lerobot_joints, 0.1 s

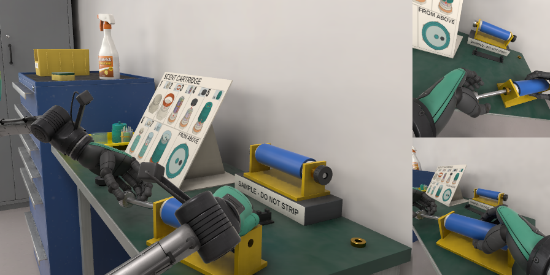R joints -9 28 30 121 90 -58 -17, 458 -290 54, 26 64 -72, 91 9 41, 40, tips 15 20 124, 21 77 125, 4 73 125, -13 68 121, -28 72 109. L joints 64 41 -73 126 31 -53 112, 449 -82 61, -9 -79 -61, -98 -5 20, 48, tips 15 -15 124, 21 -78 125, 4 -78 125, -12 -79 122, -27 -81 109. Torso joints 149. Base. Camera 5 -769 342, 67 72 -20, 73 -68 0
{"right_j1.pos": -9.4, "right_j2.pos": 28.3, "right_j3.pos": 30.4, "right_j4.pos": 121.1, "right_j5.pos": 89.8, "right_j6.pos": -57.7, "right_j7.pos": -16.6, "right_grip.pos": 42, "right_thumb_x.pos": 14.9, "right_thumb_y.pos": 19.8, "right_thumb_z.pos": 124.3, "right_index_x.pos": 20.7, "right_index_y.pos": 77.0, "right_index_z.pos": 125.1, "right_middle_x.pos": 3.9, "right_middle_y.pos": 73.2, "right_middle_z.pos": 125.4, "right_ring_x.pos": -12.7, "right_ring_y.pos": 68.1, "right_ring_z.pos": 121.4, "right_little_x.pos": -27.6, "right_little_y.pos": 71.7, "right_little_z.pos": 109.2, "left_j1.pos": 64.1, "left_j2.pos": 40.8, "left_j3.pos": -72.6, "left_j4.pos": 126.1, "left_j5.pos": 30.9, "left_j6.pos": -53.4, "left_j7.pos": 111.8, "left_grip.pos": 50, "left_thumb_x.pos": 14.8, "left_thumb_y.pos": -15.2, "left_thumb_z.pos": 124.3, "left_index_x.pos": 21.2, "left_index_y.pos": -78.3, "left_index_z.pos": 125.1, "left_middle_x.pos": 4.1, "left_middle_y.pos": -78.4, "left_middle_z.pos": 125.5, "left_ring_x.pos": -12.4, "left_ring_y.pos": -79.2, "left_ring_z.pos": 121.7, "left_little_x.pos": -27.2, "left_little_y.pos": -80.6, "left_little_z.pos": 108.8, "t1.pos": 149.2, "forward.pos": 0.0, "left.pos": 0.0, "turn_left.pos": 0.0}

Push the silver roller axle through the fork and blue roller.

{"right_j1.pos": -9.4, "right_j2.pos": 28.4, "right_j3.pos": 30.5, "right_j4.pos": 121.1, "right_j5.pos": 89.9, "right_j6.pos": -57.7, "right_j7.pos": -16.4, "right_grip.pos": 27, "right_thumb_x.pos": 17.3, "right_thumb_y.pos": 46.9, "right_thumb_z.pos": 117.3, "right_index_x.pos": 20.0, "right_index_y.pos": 60.1, "right_index_z.pos": 122.1, "right_middle_x.pos": 3.9, "right_middle_y.pos": 64.1, "right_middle_z.pos": 122.9, "right_ring_x.pos": -12.7, "right_ring_y.pos": 67.4, "right_ring_z.pos": 121.3, "right_little_x.pos": -27.8, "right_little_y.pos": 70.5, "right_little_z.pos": 109.2, "left_j1.pos": 57.3, "left_j2.pos": 49.8, "left_j3.pos": -70.8, "left_j4.pos": 128.3, "left_j5.pos": 25.3, "left_j6.pos": -39.0, "left_j7.pos": 115.4, "left_grip.pos": 50, "left_thumb_x.pos": 15.1, "left_thumb_y.pos": -15.3, "left_thumb_z.pos": 124.3, "left_index_x.pos": 20.9, "left_index_y.pos": -78.1, "left_index_z.pos": 125.1, "left_middle_x.pos": 4.1, "left_middle_y.pos": -78.6, "left_middle_z.pos": 125.5, "left_ring_x.pos": -12.4, "left_ring_y.pos": -79.3, "left_ring_z.pos": 121.7, "left_little_x.pos": -27.4, "left_little_y.pos": -80.2, "left_little_z.pos": 109.4, "t1.pos": 149.0, "forward.pos": -0.1, "left.pos": -0.2, "turn_left.pos": 0.0}
